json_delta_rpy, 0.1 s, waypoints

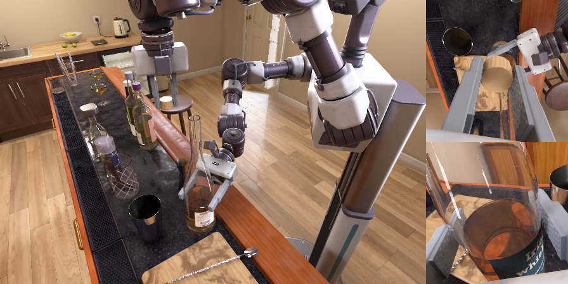R 432 399 151, 27 95 -17, 96 -28 -1, 78. L 517 312 369, 1 0 -100, -88 -47 -1, 30. Camera 288 809 647, 19 -79 -59, -98 -22 -2

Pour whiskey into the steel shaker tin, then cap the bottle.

{"right": {"position": {"x": -0.8, "y": -0.5, "z": 2.8}, "rotation": {"roll": 0.0, "pitch": 0.5, "yaw": 0.1}, "grip": 0.66}, "left": {"position": {"x": -71.1, "y": 52.4, "z": 41.4}, "rotation": {"roll": 0.0, "pitch": 0.5, "yaw": 2.5}, "grip": 0.00}}
